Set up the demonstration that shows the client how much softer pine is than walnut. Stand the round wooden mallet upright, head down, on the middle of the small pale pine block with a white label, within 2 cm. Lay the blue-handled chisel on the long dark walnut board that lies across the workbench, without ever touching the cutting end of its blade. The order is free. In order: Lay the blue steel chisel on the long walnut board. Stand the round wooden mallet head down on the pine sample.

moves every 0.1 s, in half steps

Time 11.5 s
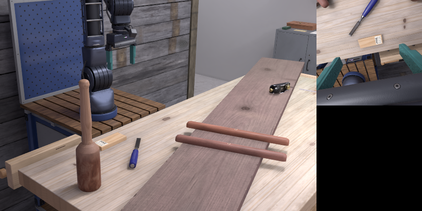C521 R467603615500600500435500424110e421514728

R500500500500500500462
R503520498500506500500
R510550493500516500500
R517586485500530500500
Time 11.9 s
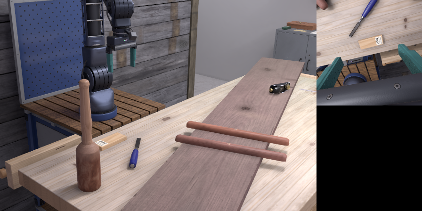C521 R468608615500600500431500427095e422514727

R520614480500540500500
R523632478500546500500
R525642477500550500500
R525644477500550500500
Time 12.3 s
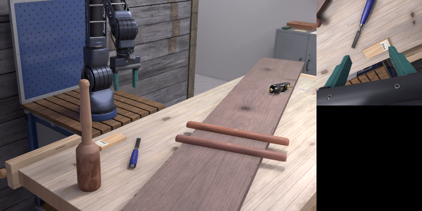C521 R472628611500600500415500447072e430514718

R525646477500550500500
R525646477500550500500
R527646475500550500500
R527646475497550500500
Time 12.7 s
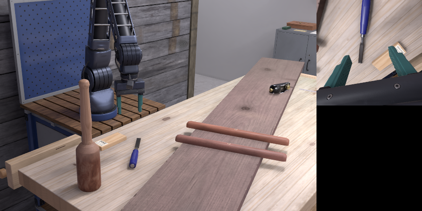C521 R475648608500600501405500468072e442517704

R527646475497552500500
R523640478499550498500
R522630479500546500500
R515598484500534500500
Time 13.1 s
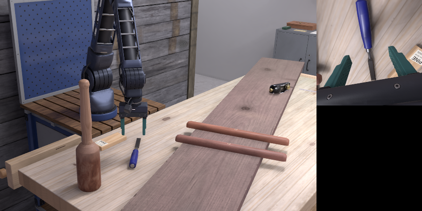C521 R479671604500600500400500495072e455524689

R510560490
hold
hold
hold
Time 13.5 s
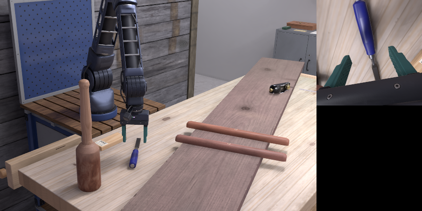C521 R481678603500600500400500504072e460527684

hold
R501526484500502500500
R500552470
R499578461
R498584464
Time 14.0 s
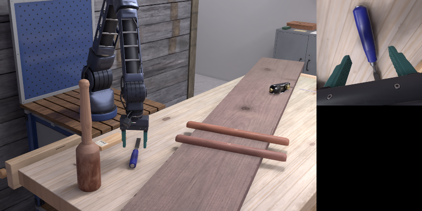C521 R480685599500600500400500505072e463530678

R499574476
R499556486
R501534494
hold
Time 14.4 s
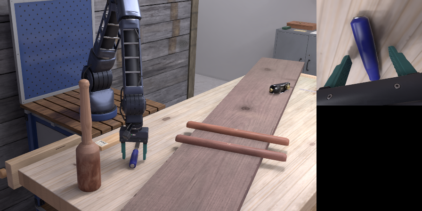C521 R480695596500600500400500505072e467535669

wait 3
R500498500500500500460
R500498500500500500460
R500500500500500500460
R500500500
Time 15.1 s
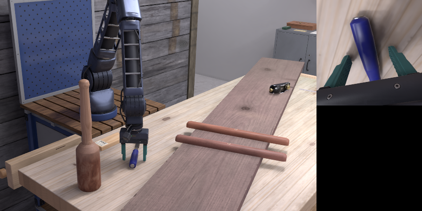C521 R480696596500600500400500505072e467536669

hold
R500500500500500500466
hold
hold
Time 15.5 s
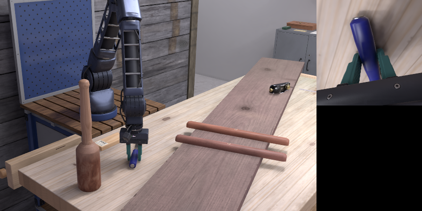C521 R480696596500600500400500505027e467536669

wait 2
R502496499
R509480488
R521460475
R540442453500506500500
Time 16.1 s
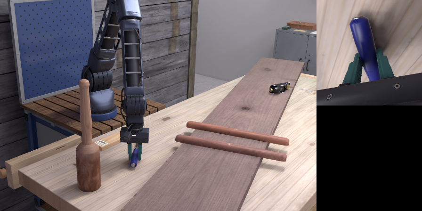C521 R482694594500600500400500505027e467535669

R557434433500514500500
R571436418500522500500
R578444408500526500500
R585454403500526500500
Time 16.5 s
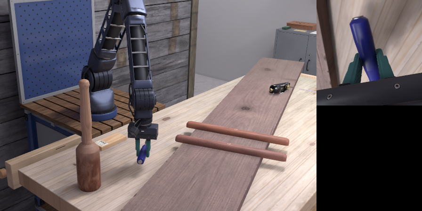C521 R491684583500600500401500514027e471537669

R588464400500526500500
R589470398499526498500
R591478398499526498500
R590486396499528498500
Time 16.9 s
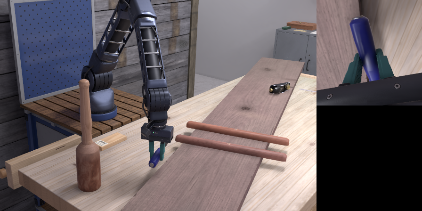C521 R505679566500600500404500529027e479545663

R589494398500526500500
R577506409500522500500
R564514428500516500500
R541514455
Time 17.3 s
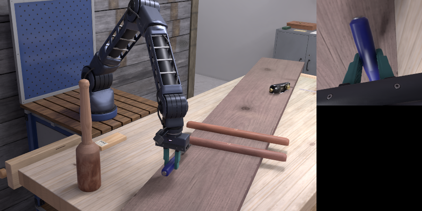C521 R516678553500600501408500540027e488556654

R521508475
hold
hold
hold
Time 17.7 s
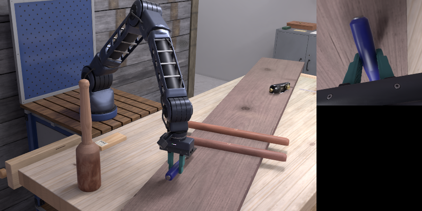C521 R520680548500600500409500542027e489559652

hold
R501512502
R501526502
R500532500
R500530500
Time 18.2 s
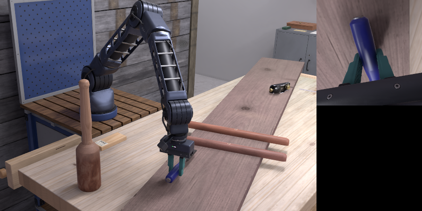C521 R520683548500600501409500542027e490560651

R500524500
R500518500
hold
hold
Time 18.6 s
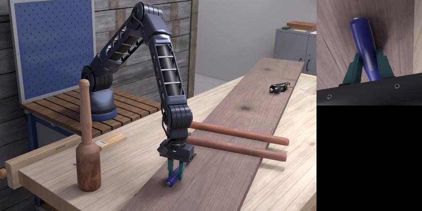C521 R520687548500600500409500542027e491562650

hold
R500502500500502500540
R500502500500502500540
R500502500500500500540
R500502500500500500540
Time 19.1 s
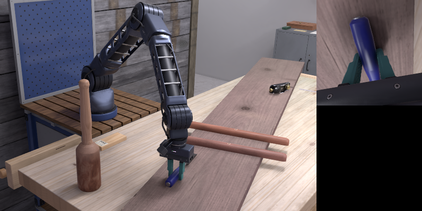C521 R520687548500600500410500543029e491562650

R500500500500500500533
hold
hold
hold
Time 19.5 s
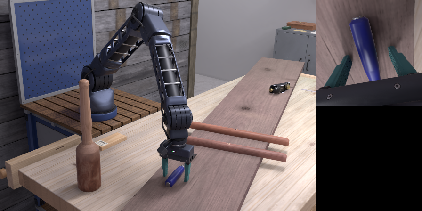C521 R520687548500600500410500543072e491562650

R498496501
R491470502
R484436502500498500500e488470524
R476398501500490500500
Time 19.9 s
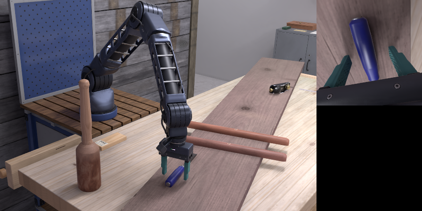C521 R519683548500600500409500542072e490560651

R473374500500480500500
R467362499500472500500
R464354499500464500500
R463354500500460500500
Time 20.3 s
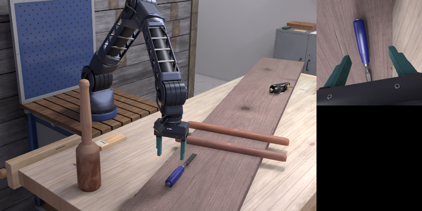C521 R514663548500600500405500530072e483551657

R460354500500458500500
R456354500500460500500
R453356500500460500500
R448358501500460500500
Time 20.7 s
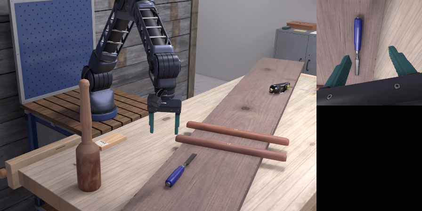C521 R508640548500600500400500508072e474542662

R443360500500458500500
R435364503500458500500
R427368502500458500500
R417374502500460500500
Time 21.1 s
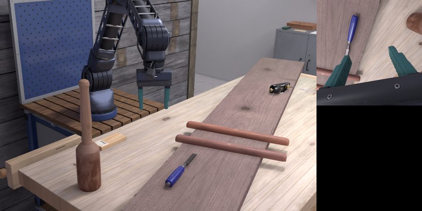C521 R498618549501600500401500485072e464536667

R408380500501460502500
R397390501501458502500
R387402501500458500500
R376418500500458500500
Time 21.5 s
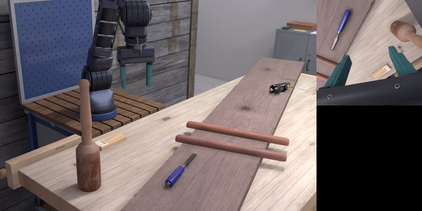C521 R483600549500600500407500463072e455531671

R366432500500460500500
R360450502500460500500
R357464501500460500500
R362480502500462500500
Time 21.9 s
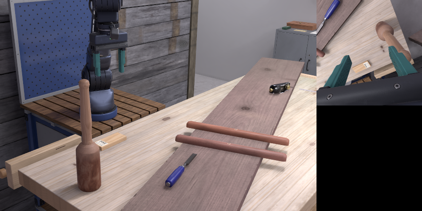C521 R464591549501600500416500446072e445528674

R377494501501466502500
R414498501498476501500
R453500500
hold
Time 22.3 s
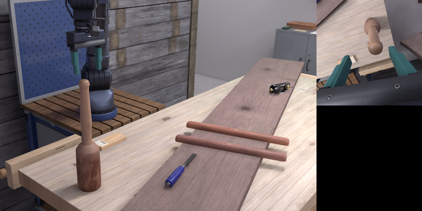C521 R446590550500600500427500432072e440526675

R493500500501498502500
hold
hold
R494530495
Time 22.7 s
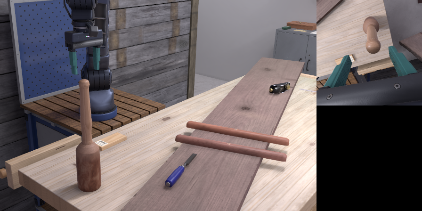C521 R445590550500600500428500431072e440526675

R490562490
R487590489
R491598492
R495584496
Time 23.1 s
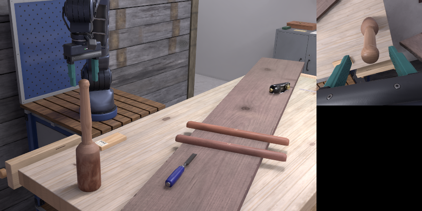C521 R443601548500600500428500431072e440527672

R499564498
R500536500
hold
hold
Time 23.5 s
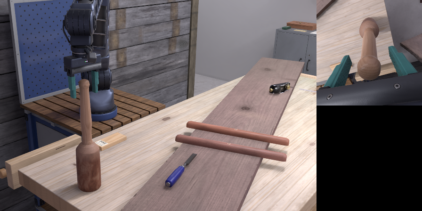C521 R443609548500600500428500431072e440528671

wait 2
R500500500500500500460
R500500500500500500460
R500500500500500500460
hold
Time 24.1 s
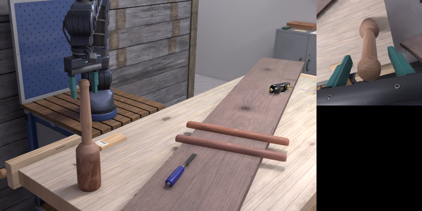C521 R443610548500600500428500431058e440528671

R500500500500500500466
hold
R500498503
R499486513
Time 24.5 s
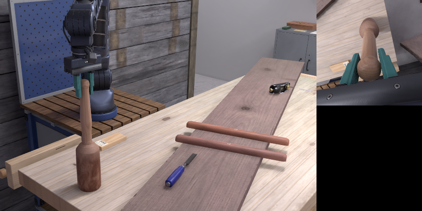C521 R443610548500600500428500431035e440528671

R502472526
R504456549
R506442572
R508436598
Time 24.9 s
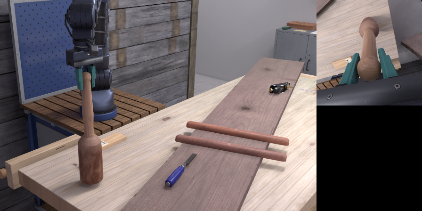C521 R444604556500600500428500431035e439525677

R509440617
R510450632500498500500
R511460636
R512468641
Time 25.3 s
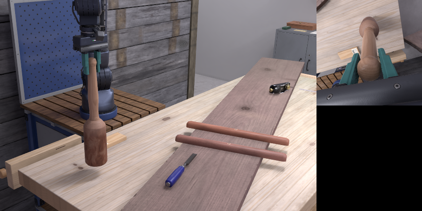C521 R446597576499600500428499430035e435518697

R511474643
R511480643
R511484643500498500500
R513490642
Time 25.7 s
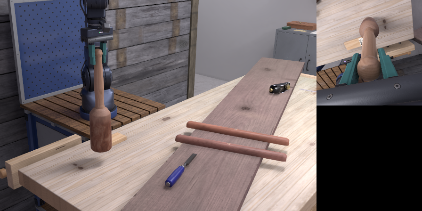C521 R448595599499600500428499430035e427514717

R511494643
R512498641
R511502636
R510506622
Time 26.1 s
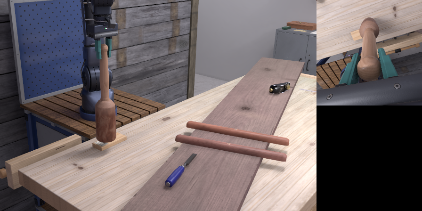C521 R450596621500600500429500430035e418514737

R508508606500498500500
R506508582500498500500
R504506559
R502502536
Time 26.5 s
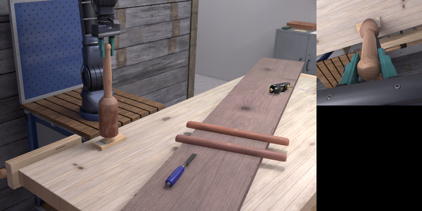C521 R451598633500600500429500429035e412516749

hold
R500496507
hold
hold
hold
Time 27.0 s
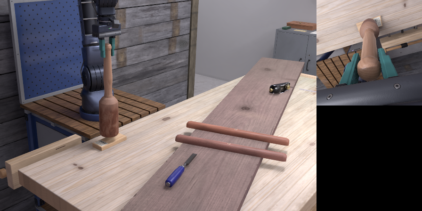C521 R451598635500600500429500429035e411516751

R499508498
R497522500
R497530500
R497526500500500497500
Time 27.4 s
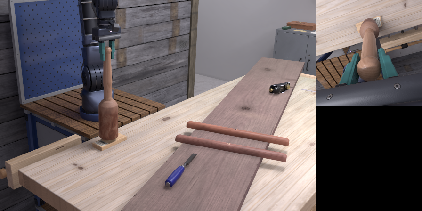C521 R451602635500600500429499429035e411516751

R498520501
R498514501
R500508500
hold
hold
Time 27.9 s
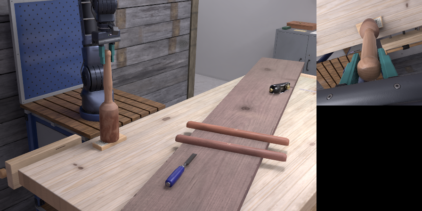C521 R451605635501600500429500429035e411516750

hold
R500494500
hold
hold
hold
R500500500500500500537
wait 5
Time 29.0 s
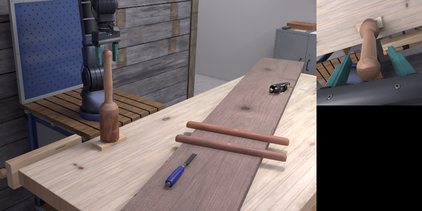C521 R451605635501600500429500429072e411516750

R500498500
R498484501
R500462503
R497432510
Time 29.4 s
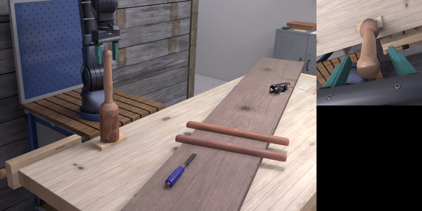C521 R451603635501600500429500429072e411516751

R495408516
R491396532
R486394545
R484412556
